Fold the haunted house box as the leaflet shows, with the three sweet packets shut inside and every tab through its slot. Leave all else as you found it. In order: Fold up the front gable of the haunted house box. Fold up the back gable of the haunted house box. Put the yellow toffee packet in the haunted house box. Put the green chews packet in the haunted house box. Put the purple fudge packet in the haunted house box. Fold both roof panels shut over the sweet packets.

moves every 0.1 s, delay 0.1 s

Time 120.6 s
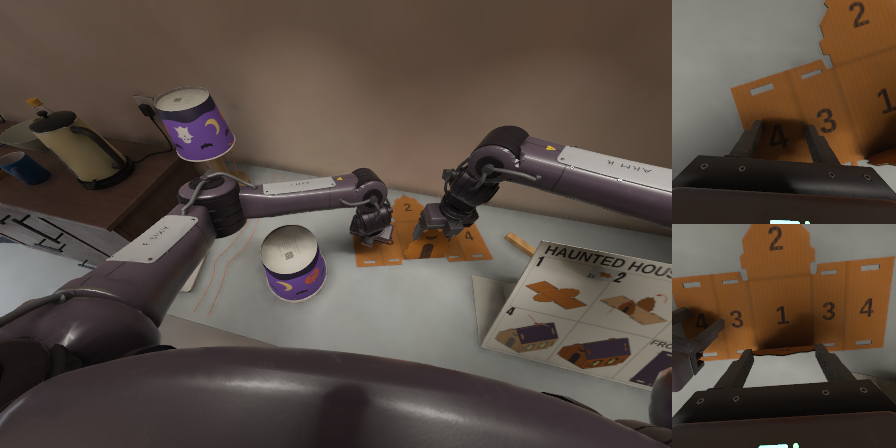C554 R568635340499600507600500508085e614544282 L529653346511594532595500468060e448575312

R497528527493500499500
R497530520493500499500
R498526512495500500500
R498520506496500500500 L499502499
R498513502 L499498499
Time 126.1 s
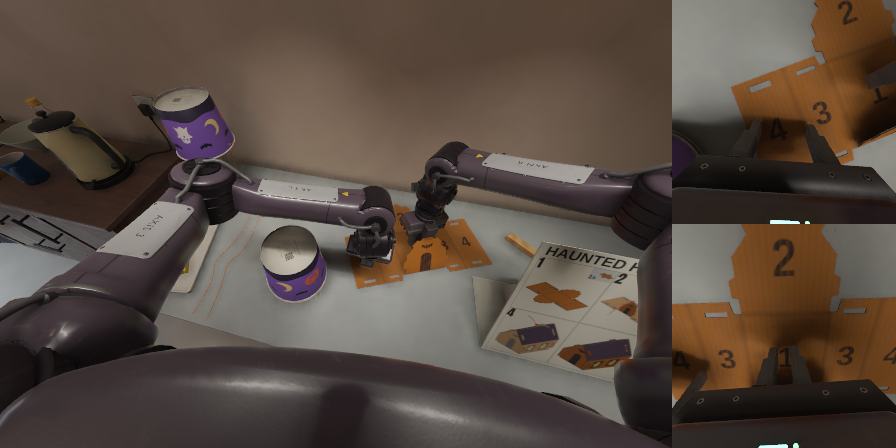C554 R562650340502600494597500525013e603550292 L525650328509594533597500475060e448568314

R499499499501500500497
hold
R499499499500500500497
hold
R500499499500500500540
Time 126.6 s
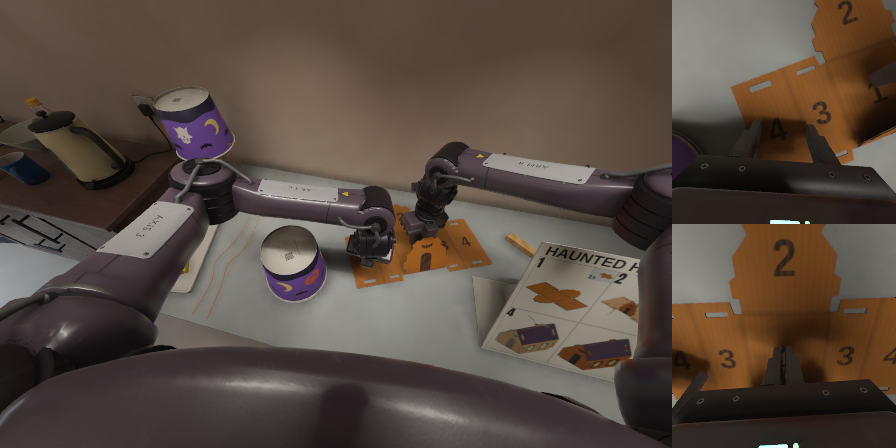C554 R562650340501600495597500525004e603550292 L525650328509594533597500475060e448568314

R499494499501501500540 L499501501
R499489499503501500540 L499503503500501500500e500495501
R500482497504501500540 L499505504e501492502
R501478494504502501540e511486491 L499504504500502500500e501492502
R502477488505502501540e515483486 L499505501
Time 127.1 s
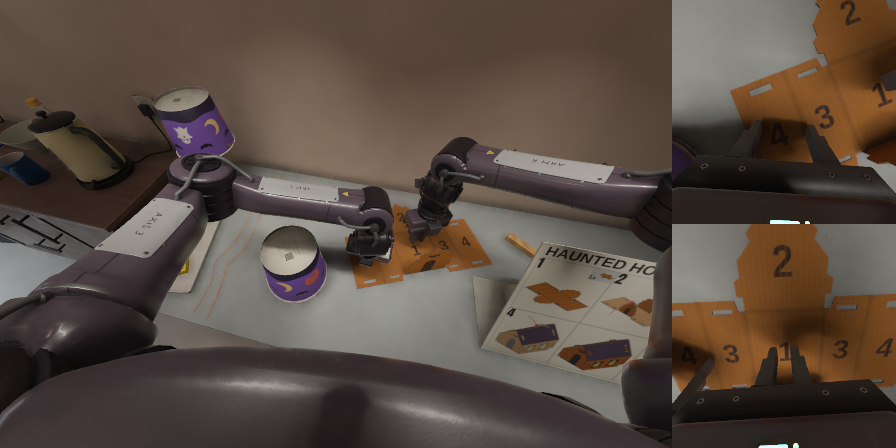C554 R562644340501600499597499524024e606548290 L525652330509594533597500474060e448566314

R503479481505502501540e519486481 L499506500
R504484479505502501540e517492481
R503488482504502501540
R502492487503501501540
R501495491502501501540
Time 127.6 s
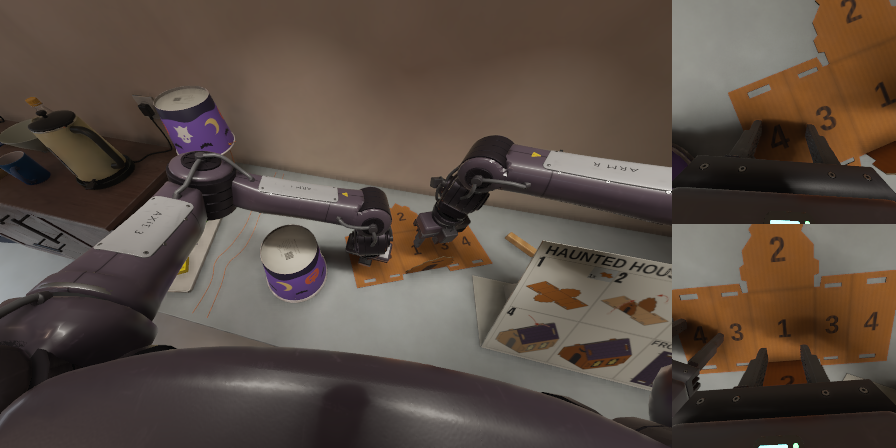C554 R564635331499600508598500520044e617541278 L525652331509594533596500473060e448565315

R500497495501501500540
R500498498500500500540
R499499499499500500534
R499499500500500500500
hold
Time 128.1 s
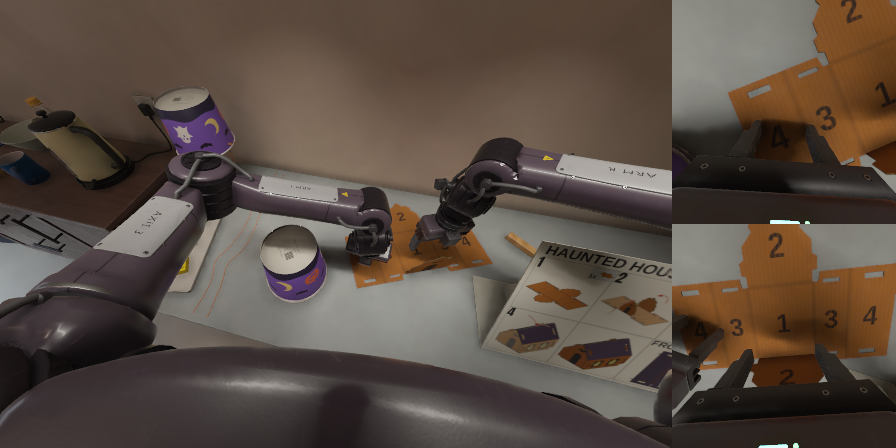C554 R565634329498600509598500519090e618541277 L525652331509594533596500473060e448565315

hold
hold
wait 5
R501494490501500500497
R503491479502500500500
R504492471503500500500
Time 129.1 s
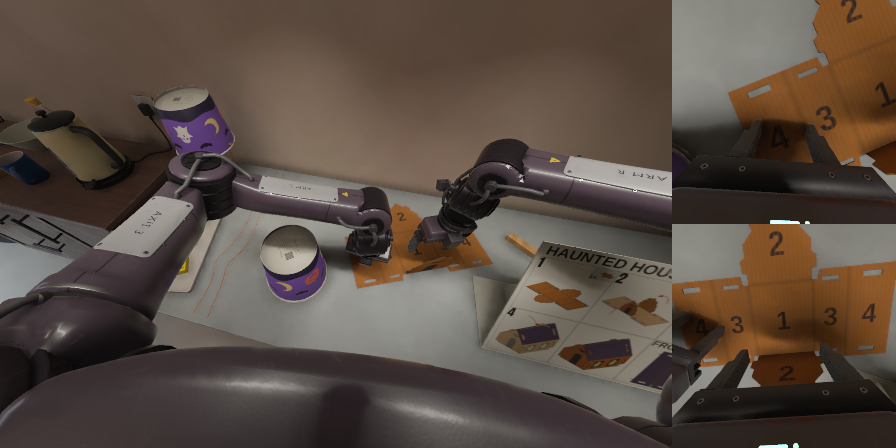C554 R565633327498599510598500519096e619541275 L525652331509594533596500473060e448565314

R504496469502500500500
R503499476502500501500
R502501485
R500501493
R499500498
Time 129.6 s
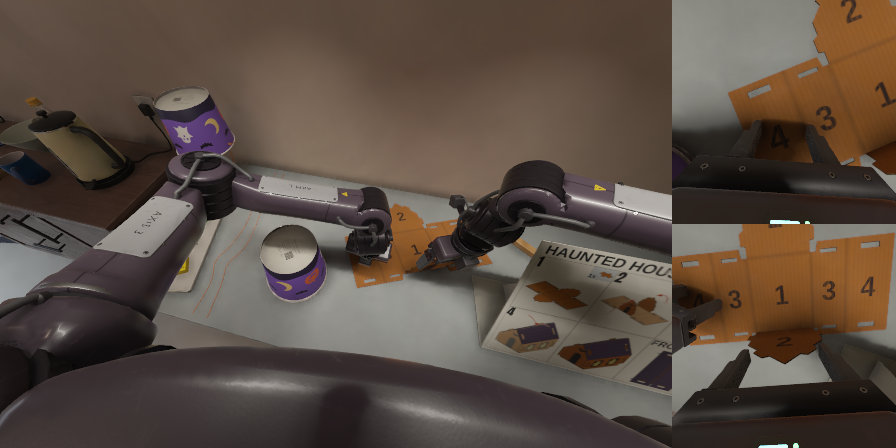C554 R567632315497599514598500519094e626543264 L525652331509594533596500473060e448565315

hold
R499500499500500500497
hold
hold
R500499500500500499497
hold
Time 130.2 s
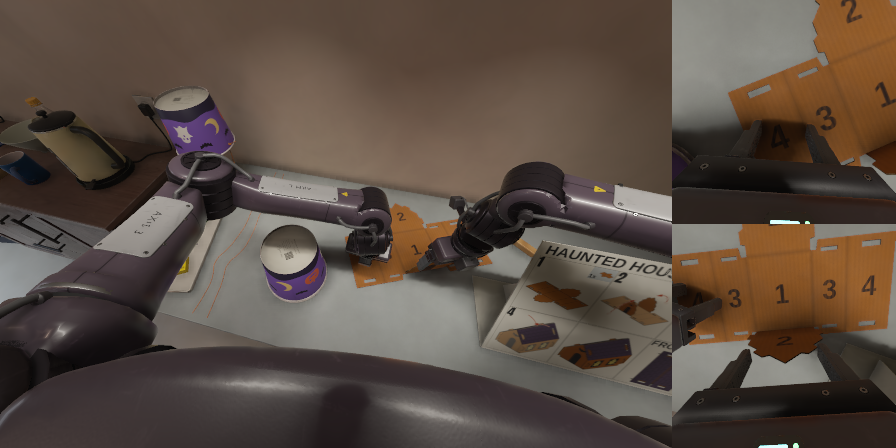C554 R567632315497599514598500519091e626543264 L525652331509594533596500473060e448565315

R499499500500500500497
hold
R498499499500500500497
hold
hold
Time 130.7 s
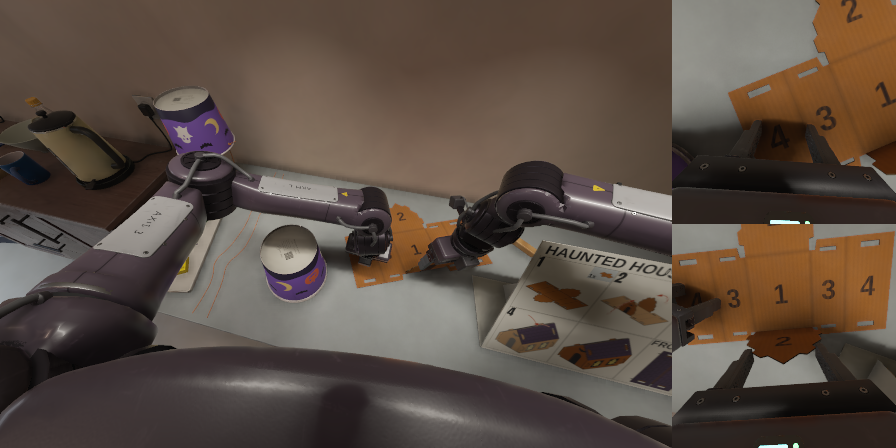C554 R567632315498599514598499519085e626543264 L525652331509594533596500473060e448565315

hold
hold
R498499505501500501500
R497498512
R495501525498500500500
R493506537494500499500e476494539
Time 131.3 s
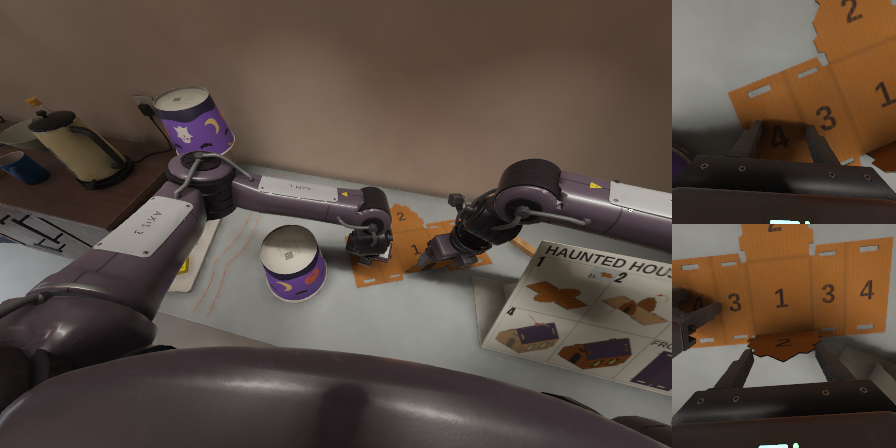C554 R567632317497599515598500519085e625543266 L525652331509594533596500473060e448565315

R492515539492500499500
R492521535493500498500
R494525526494500498500
R495526520495500499500
R497523513495500499500
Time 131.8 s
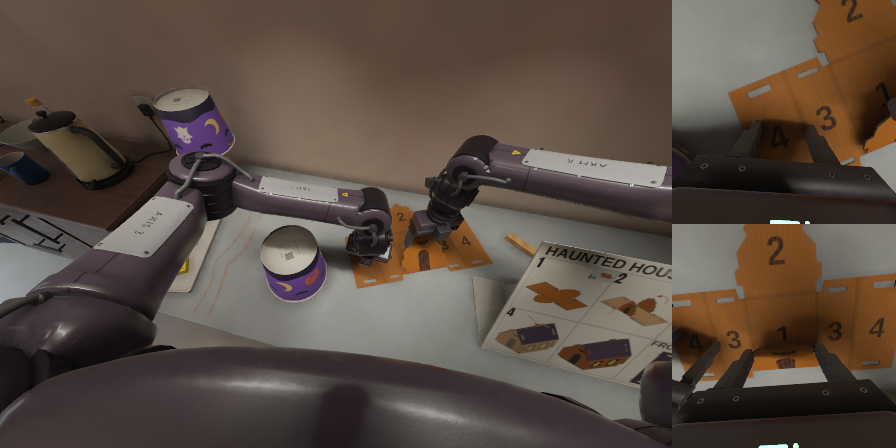C554 R563641336500600501598500520085e610544285 L525653331509594533596500473060e448565315

R497517507497500499500
R498511504499500500500 L500497499
R498508502 L500493498500500500500
R498505500501499500500 L499490497
R498502498 L499491495500499500500
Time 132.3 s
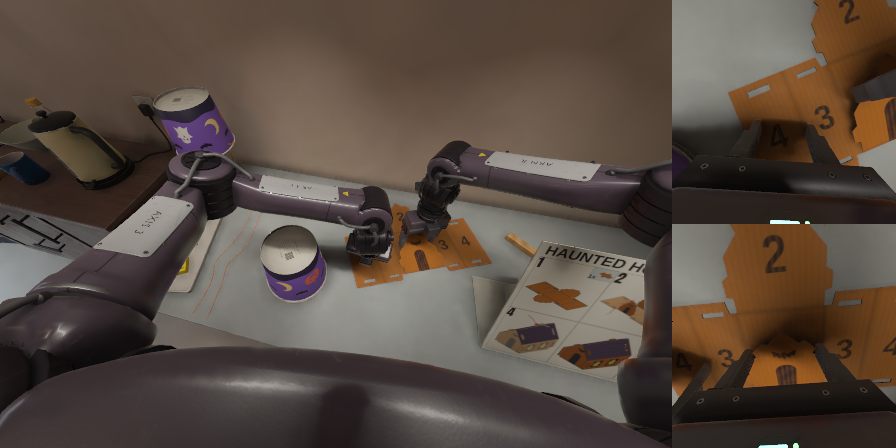C554 R563650340501600494598500520085e603548292 L525651331509594533596500473060e448564315

R497501496502497500500 L498495492
R496501494502496500500 L498498490500498500500e503495501
R496501493501496500500 L497499488e504492501
R496501492501496500500 L498499488500498500500e505493501
R496501492501496500500 L498500488500498500500e504495501
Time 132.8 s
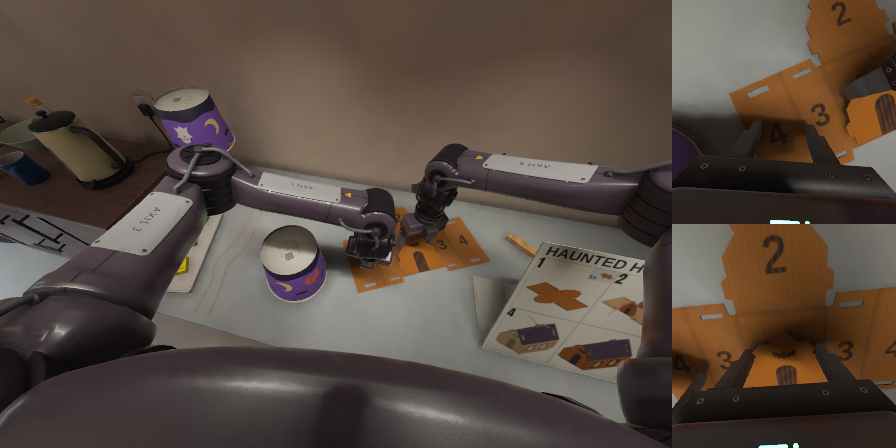C554 R561650339502600494597500525085e603548292 L525649326508594533597500475060e450562315

R497501492501496500500 L498500489500498500500e504494501
R498500493501497500500 L498501492e506493500
R499501495500498500500 L499503494e505495500
R499501496 L499506496e502500500
L499508498
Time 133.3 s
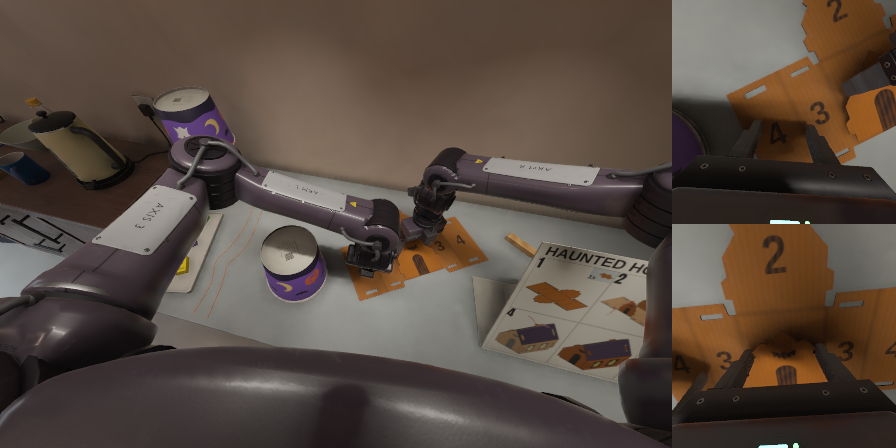C554 R560650336502600495595500531085e603548291 L524650322507594533598500478060e452559315

L499507499
R500500497501500500500 L499505499
R500494496502500500500
R501486494503500501500
R503477488506500502500
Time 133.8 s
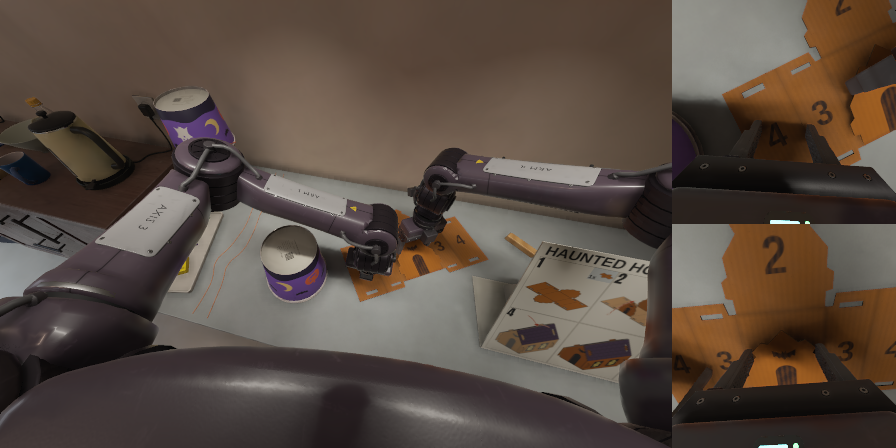C554 R560650336502600496595500531085e604548291 L524653322508594533598500478060e453560315

R505470481509500503500
R508470473511500503500e534487462
R510473468512500503500
R511481465511499503500 L499503500500499500500
R510488467510500503500
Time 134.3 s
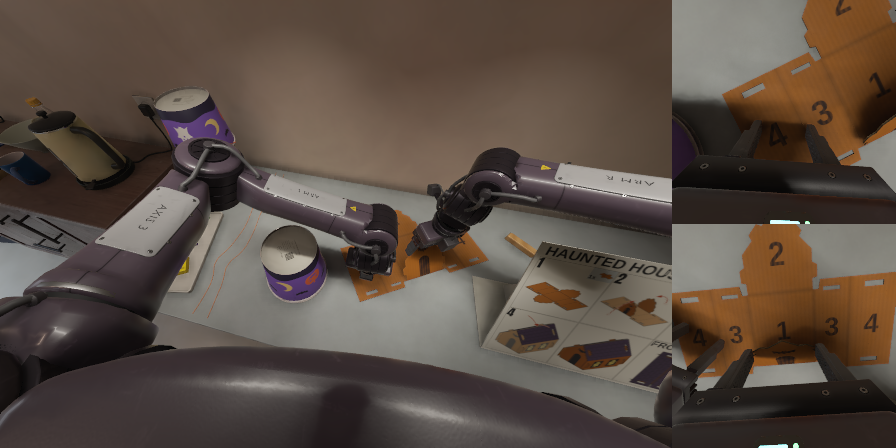C554 R563635326496599515595500531085e621542273 L524653322508594533597500478060e453560315

R508494473507500503500
R505498481504500502500
R502500489
R500500496500500500500
hold
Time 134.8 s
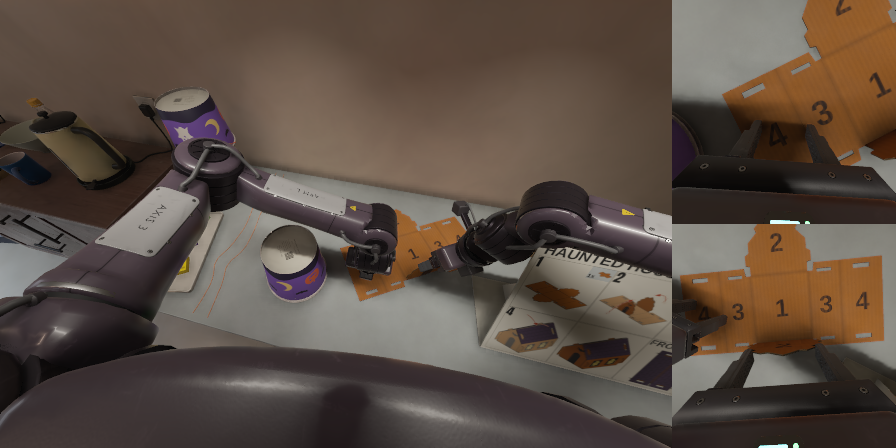C554 R567632315491596527595500532085e630545255 L524653322508594533598500478060e452560316

hold
R499500499500500500512
hold
hold
hold
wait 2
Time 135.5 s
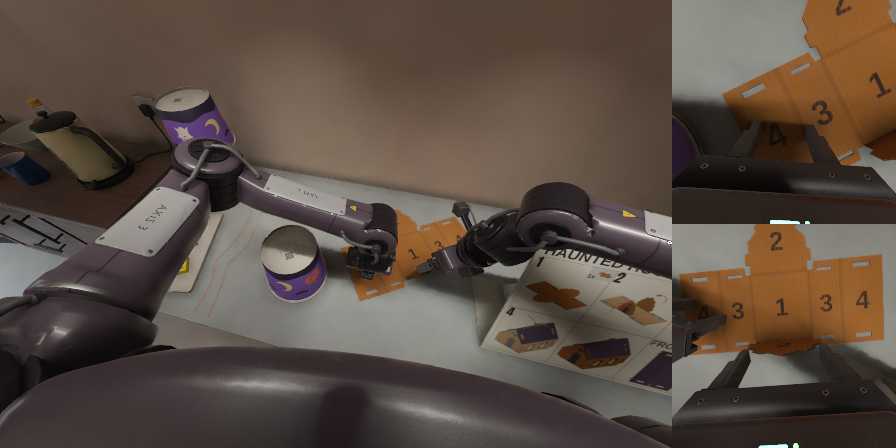C554 R567632315492596527595500532097e630545255 L524653322508594533598500478060e453560316

hold
hold
R496502510498500500500
R492505523497500499500
R488508536495500498500
R485509543494500498500e470493553
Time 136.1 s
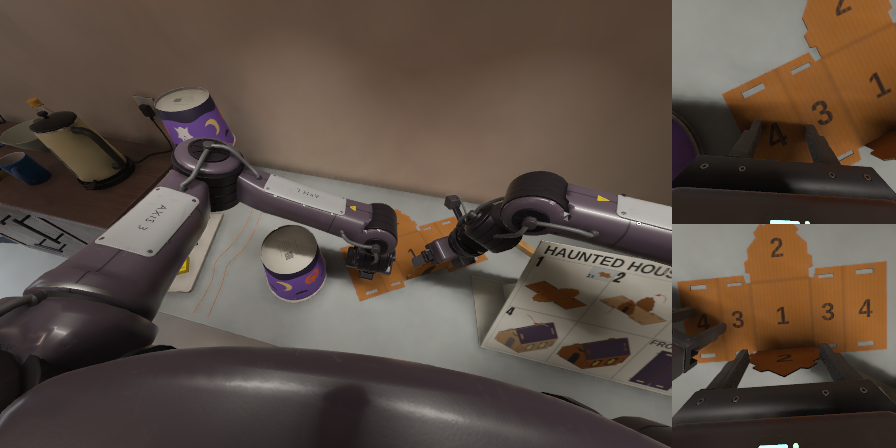C554 R564634324493597522595500532097e625544267 L524653322507594533598500478060e452560316

R484510546494500498500
R484510547494500498500
R484510546493500498500
R484510547493500497500
R485511547494500497500
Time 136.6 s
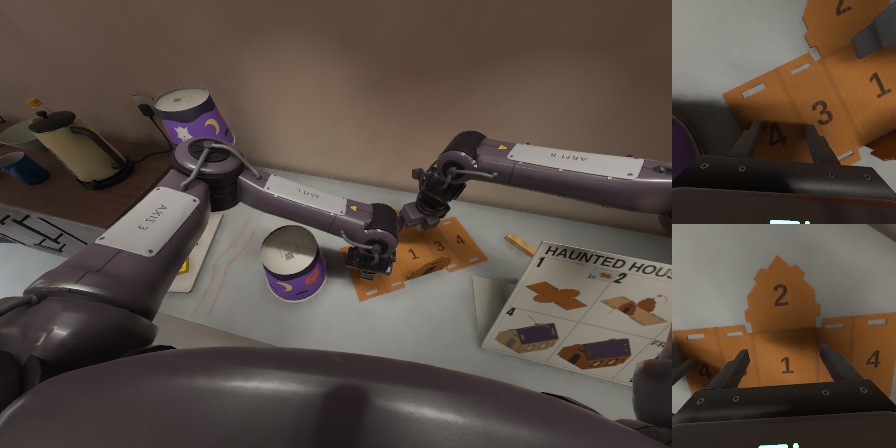C554 R556640347496599510595500532097e608543288 L524653322507594533598500478060e453560315

R485512546495500498497
R487516542495500498500
R489521535496501498500e434516523
R492520523e451516513
R497516512e473517506
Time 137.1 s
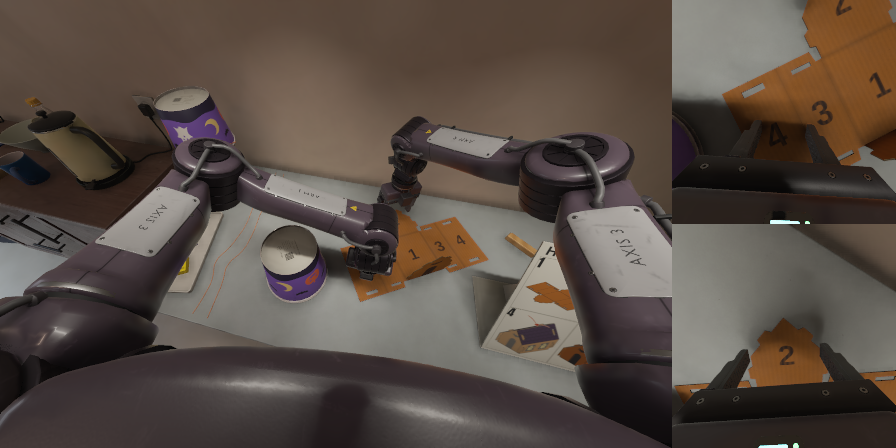C554 R548650370500600499595500531094e572552305 L525653321508594533598500478060e454560315

R501514503501500500500
R501511500
R501506500
hold
R500503499500500500497
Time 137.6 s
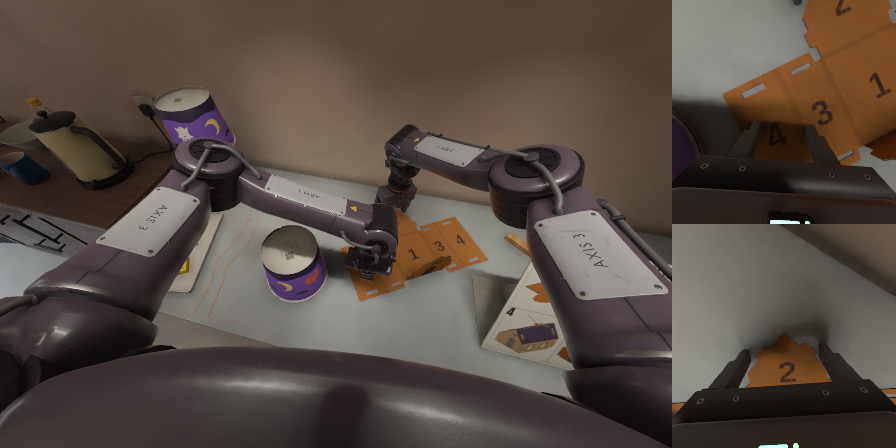C554 R548654372500600500595500531094e569555306 L525653322508594533598500478060e453560316

hold
hold
hold
R500503499500500500497
hold
R500503498500500500497
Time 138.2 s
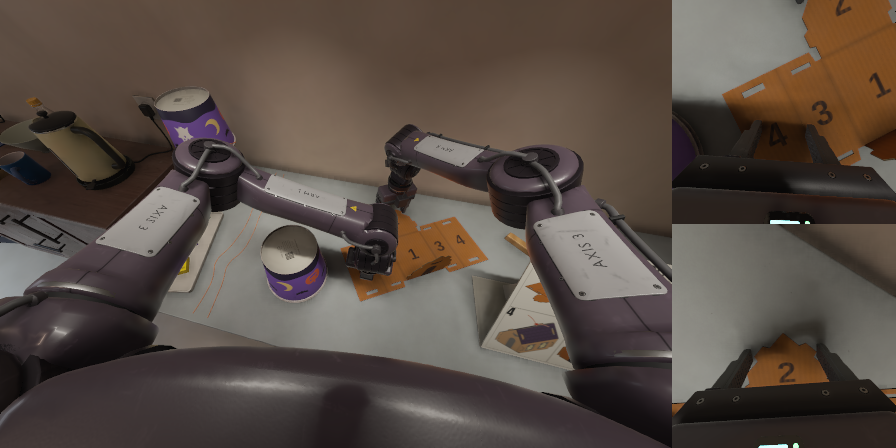C554 R548654372500600500595500531088e569555306 L525653322508594533598500478060e453560316

hold
R500503498500500500497
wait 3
R499498498
R499493499500499500500
R499484497
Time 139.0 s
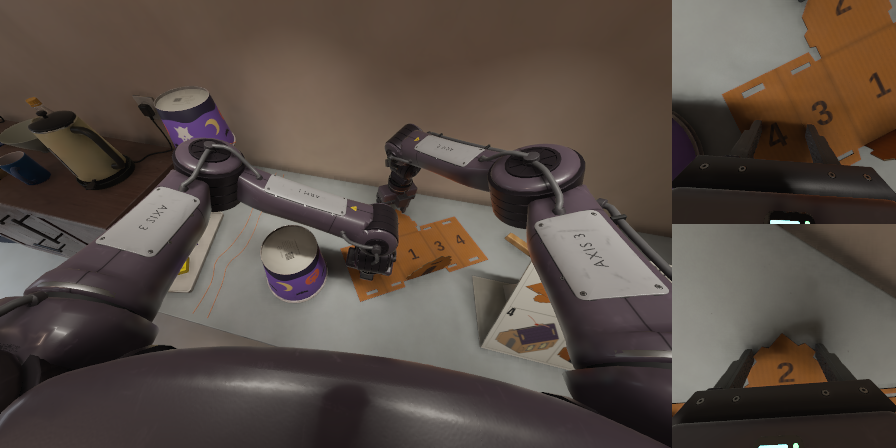C554 R548654372500600500595500531085e569555305 L524653322507594533598500478060e453560315

R501477494501500500500
R503471488504500501500
R505468482506500503500
R508468474508500503500
R509472468508500503500
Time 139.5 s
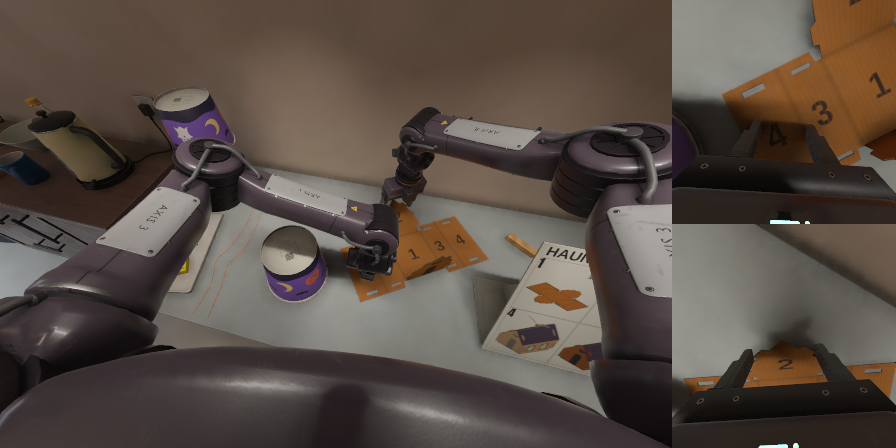C554 R549639366498600508595500532085e583545302 L525653321507594533598500479060e453560315

R511479462507500503500
R512487458506500503500
R513498456502500501500
R513507457497500499500
R511516460494500499500
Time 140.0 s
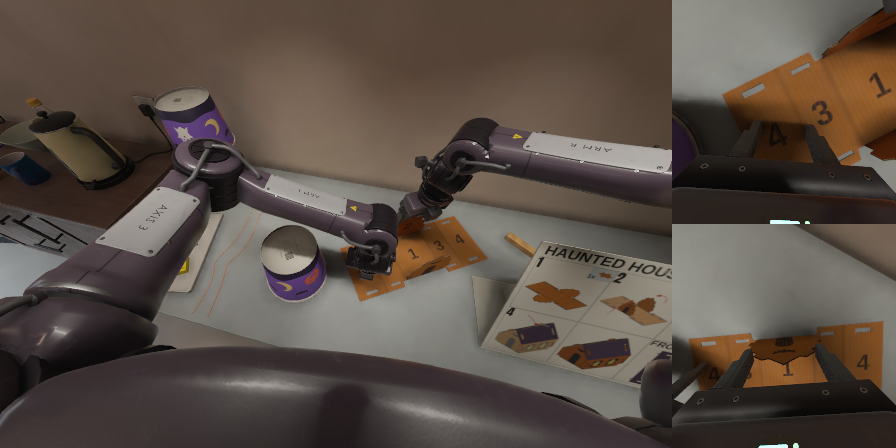C554 R556631346494598519595499532085e610540286 L524653322507594533598500478060e453560316

R510523465493500499500e510506491
R508528471494500498500e503508498
R506530477494500498500e498511503
R503526486495500499500
R501519492496499499500 L498502500
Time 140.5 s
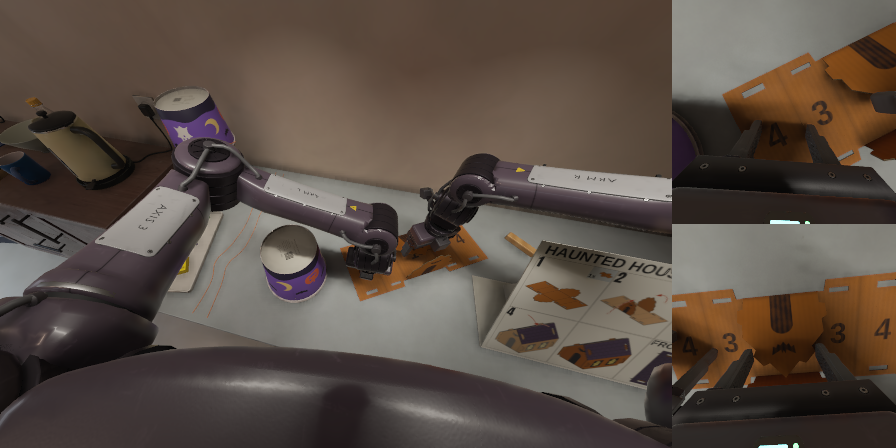C554 R562644330498600509595500532085e615543282 L524652322507594533598500478060e453560316

R500512496 L498497501
R499507498498500500500 L496492503
R498503501499503500500 L496490508501501500500
R496500506500506500500 L495492515501503500500
R493500511500510500500 L492495525500505500500
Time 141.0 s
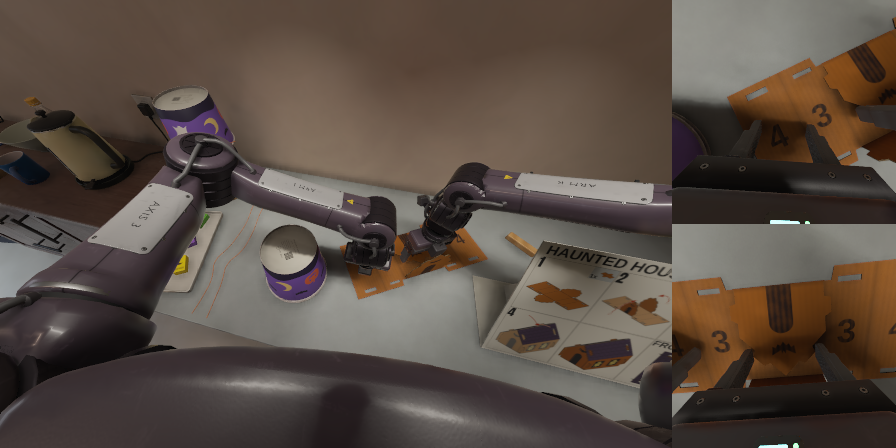C554 R561649330498600505596500528085e612546284 L523649326508594534597501476060e450558316

R490500516500514500500 L489498535500506499500
R487500518500516500500 L487500540500506499500
R484500519500516500500 L485500541500507500500e482493500
R481500519500515500500 L483499540500507500500e485492499
R477499518500515500500 L480499539500506500500
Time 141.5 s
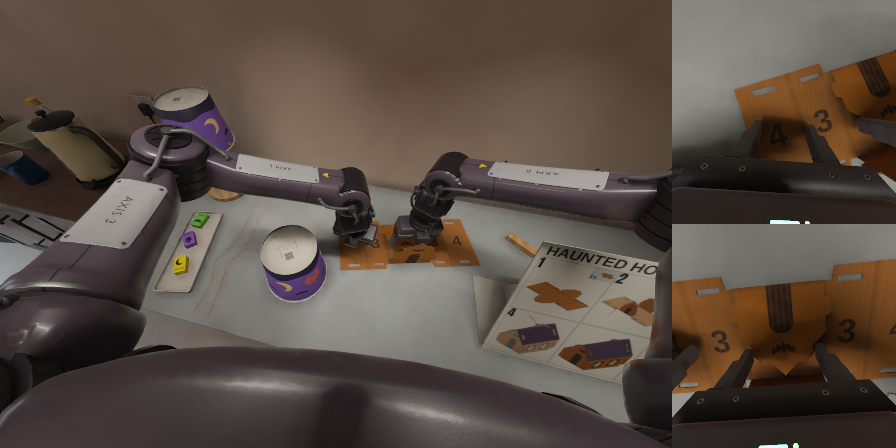C554 R555650339500600505600500502085e606548289 L516649345512594532594500466060e441555315

R472499518500514500500 L476499536500506500500
R466500518501512500500 L470499533500506500500
R460500515501509500500 L464499527501504499500
R456499512500506500500 L459499521501502499500
R455499508 L456499513500501500500
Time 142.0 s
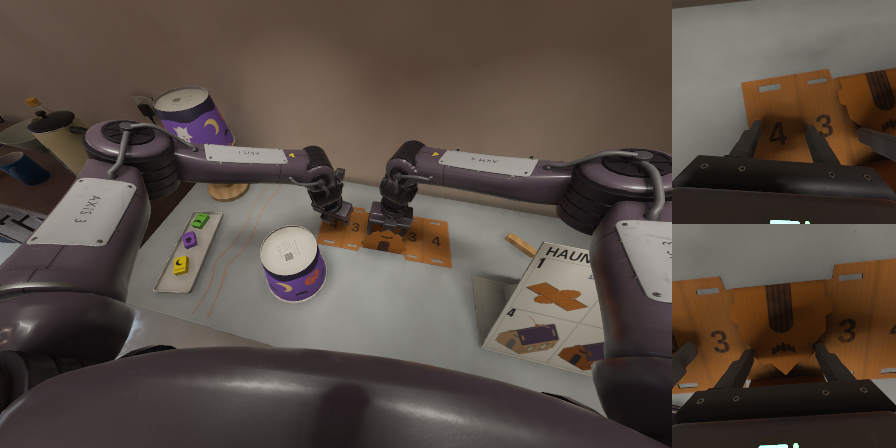C554 R537650348501600505598500480085e590552299 L500650363515594531590500457060e430553313

R457500505 L457499505
R466500503501499500500 L466501500
R478500501501498500500 L477504498500499500500
R491500500 L490506498
R499500499 L498507499e502501502
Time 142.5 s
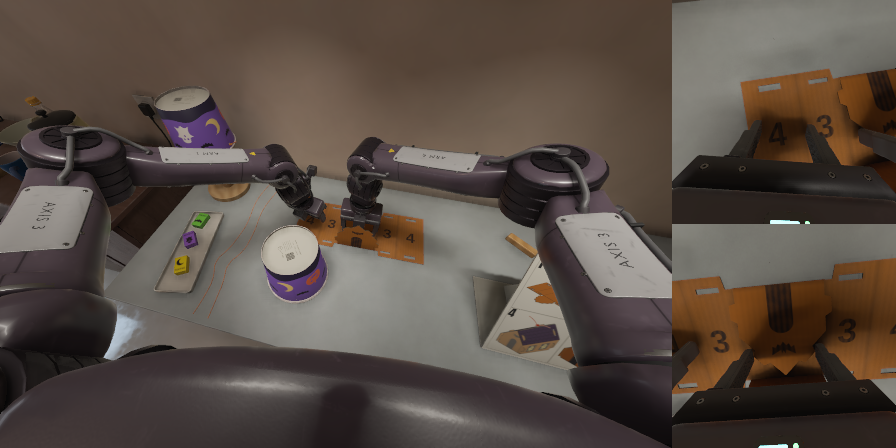C554 R519650351501600505598500480085e573554304 L482651365515594531590500457060e416552308

Re497499501 L501507499
R502498499 L502505499
R501492500501500500500 L501503499
R501486502503500500500
R502477509507500499500
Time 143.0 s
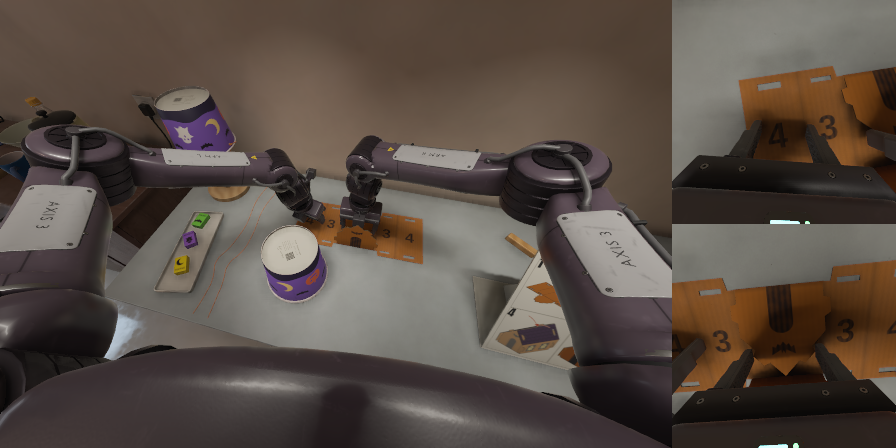C554 R519648351501600507598500480085e573553305 L482653365515594531590500457060e416552309

R504470515511500497500
R506468524515500497500
R507472530517500497500
R508479533518500496500
R508487531518500496500
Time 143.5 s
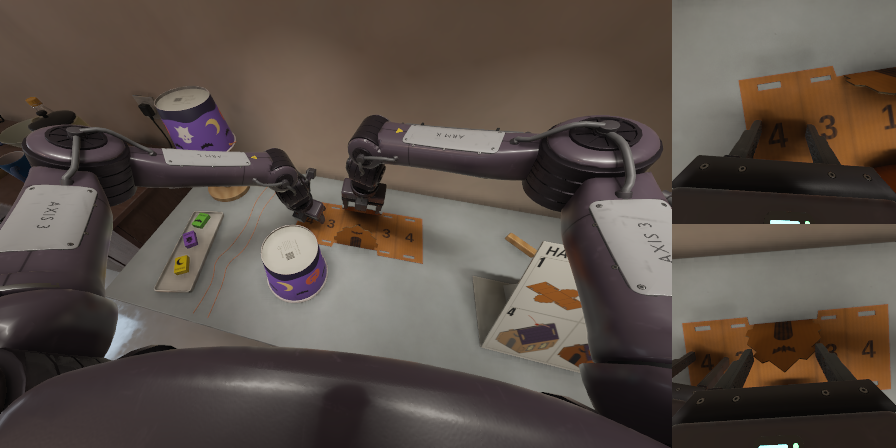C554 R522632365507594535598500480085e576544304 L482653366515594531590500457060e416552309

R506493524516500497500
R505497517513500497500
R503498509508500498500
R501499502
hold
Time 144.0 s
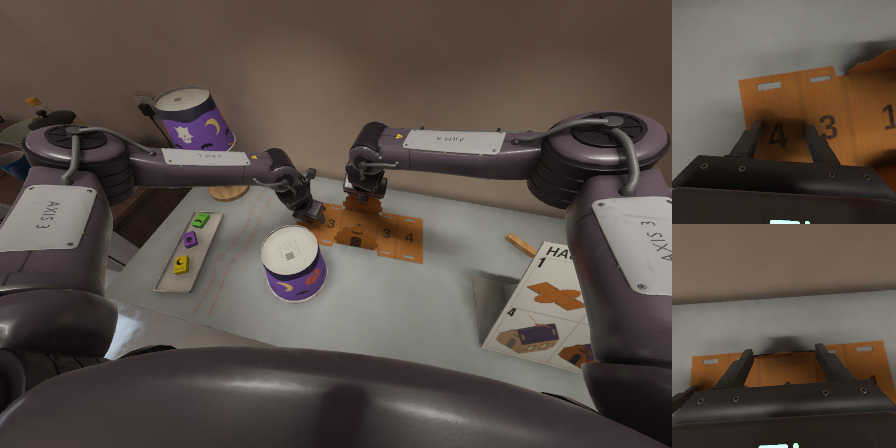C554 R524631374511585552598500480085e576543304 L482653365515594531590500457060e416552309

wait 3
R502500499
hold
hold
R502500499500500500512
hold
hold
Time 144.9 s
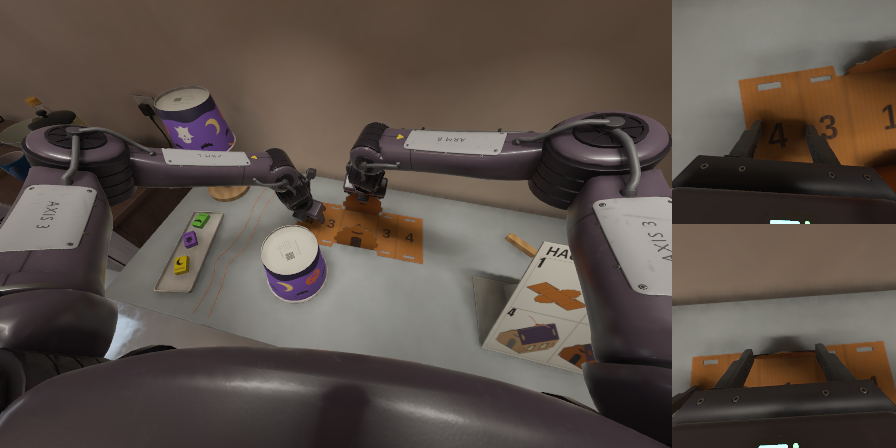C554 R524631374510585552598500480085e577543304 L482653365515594531590500457060e416552309

hold
R500499499
hold
hold
hold
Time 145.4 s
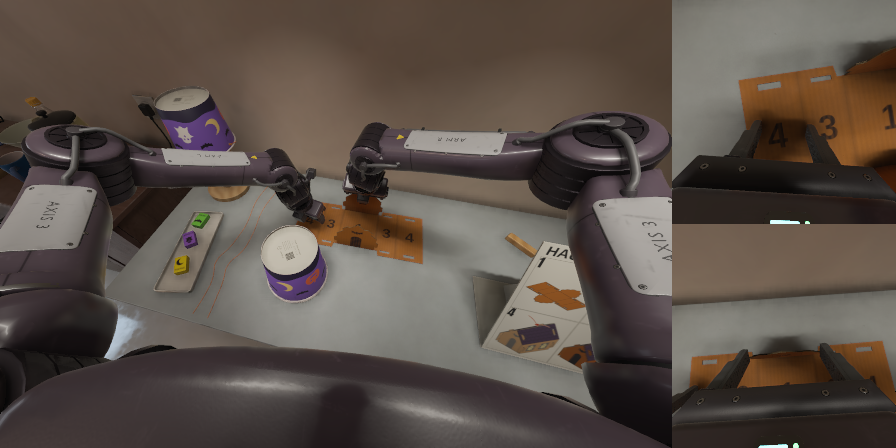C554 R524631373511585552598500480097e577543304 L482653365515594531590500457060e416552309

R501496489 L497492499500498500487
R502493479e508493497 L491482501501495500500
R513492478e517492494 L475478504502492500500
R525495482500500500483e525494491 L457482505501490500500
R532498487 L449487506501490500500
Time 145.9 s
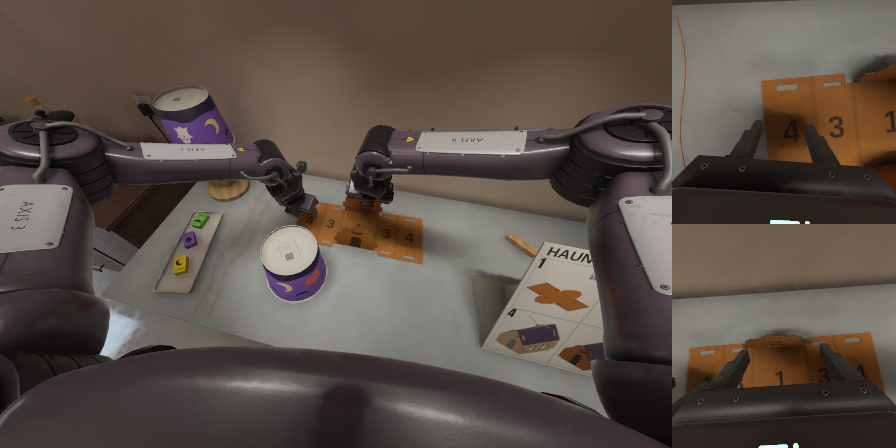C554 R528628366511585552598500480097e581541302 L474646366512593533594500466052e411549306

R534500490 L447492504501490500500
R535500492 L447493499501489500500
R535499492 L448493492501489500500
R535499491498499500500 L449492485501489500500
R535500490496499500500 L450492480501489500500
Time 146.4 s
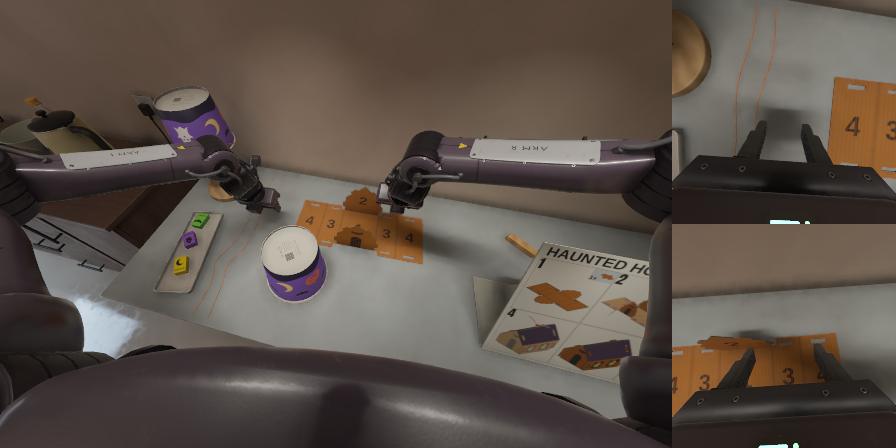C554 R546628361510585551598500480080e598539294 L445642365505593537599500485047e394547293

R534502489494499500500 L452492477502490501500
R533504489494499500500e518497484 L453493475501490501500
R532506487494499501500 L455493471501489500500
R531509484493499501500 L459492467501489500500
R531510483494499500500 L464493461501489500500
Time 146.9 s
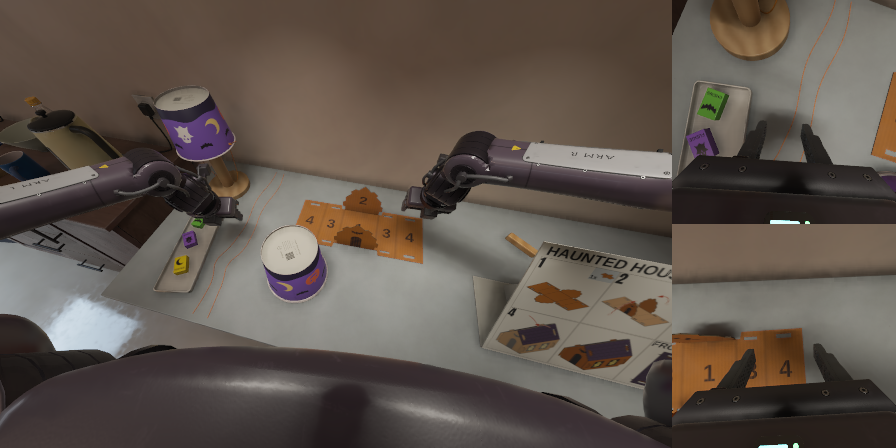C554 R565630356509590542598499483080e611538284 L419638351497592539600501506047e379548270

R531510484494499500500 L468493458501489500500
R531510484494499501500 L470495455501490500500
R530511484494499501500 L470498456501490501500
R527516485494499500500 L468505460501489501500e500512449
R522522488494499500500 L466510466501490500500e504512452
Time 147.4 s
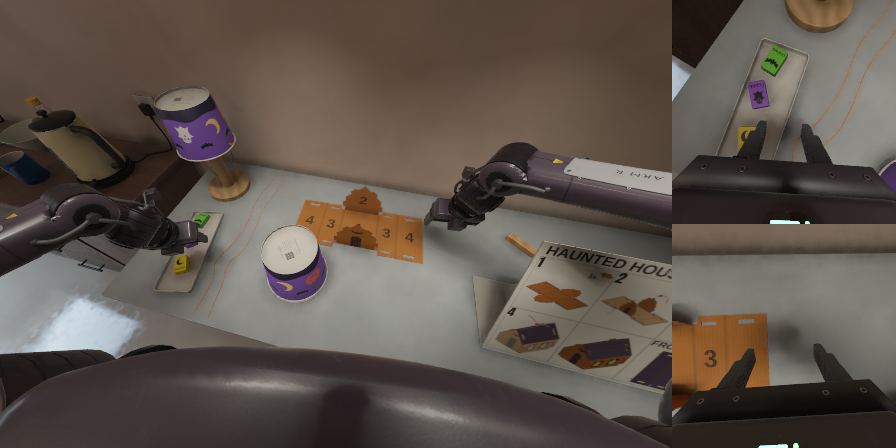C554 R581637348507595531599497485080e620541275 L401636328489591540597501526047e373554240

R512523493495499500500 L472511478501493500500e505507468
R504521497497500500500 L480510487500496500500
R500512500 L490505495
R500504499
hold
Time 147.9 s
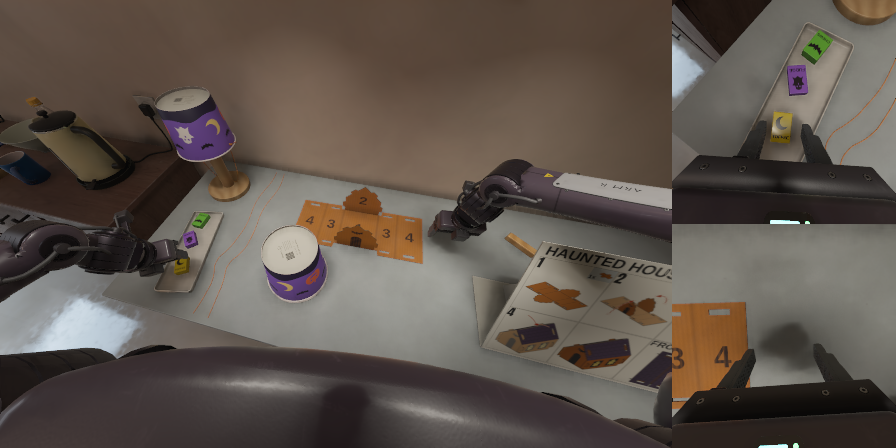C554 R586647346507597525599496486080e620545275 L390641320485591540594500535047e375557224

hold
hold
hold
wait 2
L499508500500501500497
L498516501500502500496
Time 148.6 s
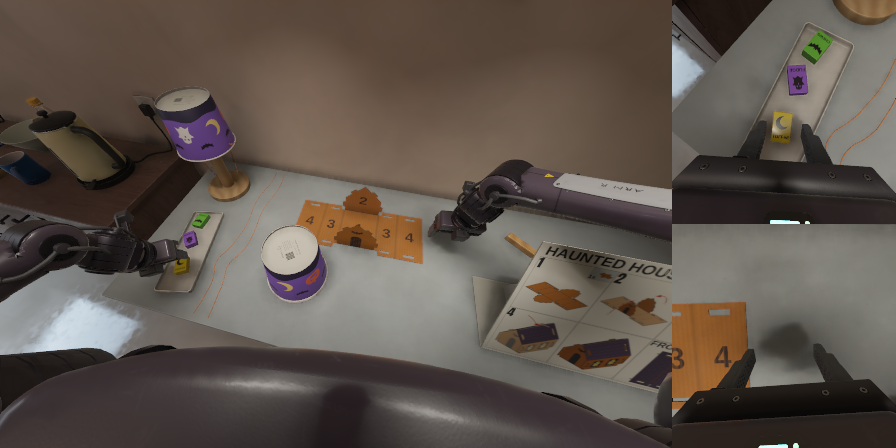C554 R586647346507596525599496486080e620545275 L390641320485591540594500535047e375557224

L499518500
L500516500500501500500
L500514499500501500497
L500510499
L501504499501500500497
